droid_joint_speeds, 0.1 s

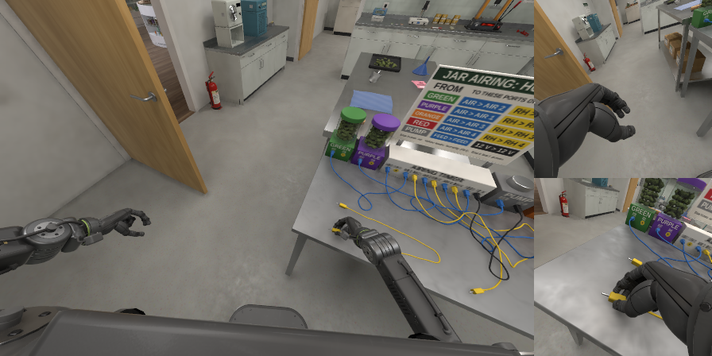R joints -16 31 -8 115 17 -51 49, 425 -240 19, 13 36 -93, 94 -33 0, 8, tips 12 28 104, 22 48 105, 5 50 104, -8 34 50, -18 33 45. L joints 31 109 -78 122 -38 1 150, 335 401 140, 3 -37 -93, -100 -8 0, 21, tips 12 -22 105, 20 -56 106, 5 -56 105, -8 -34 56, -18 -33 50. Torso joints 842. Base. Head 4 50. Camera 128 6 658, 64 4 -77, 7 -100 0

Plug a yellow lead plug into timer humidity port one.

[0.05, 0.18, 0.27, 0.66, 0.19, -0.71, 0.20, 1.00, -0.006, -0.039, 0.030, 0.000, 0.020, 0.012, 0.004, 0.011, 0.009, 0.001, 0.004, -0.013, -0.004, 0.011, -0.003, 0.00, 0.00, 0.00, 0.00, 0.00, 0.00, 0.00, 0.74, 0.000, 0.000, 0.000, 0.000, 0.000, 0.000, 0.000, 0.000, 0.000, 0.000, 0.000, 0.000, 0.000, 0.000, 0.000, 0.000, 0.000, 0.000, 0.00, 0.00, 0.00]
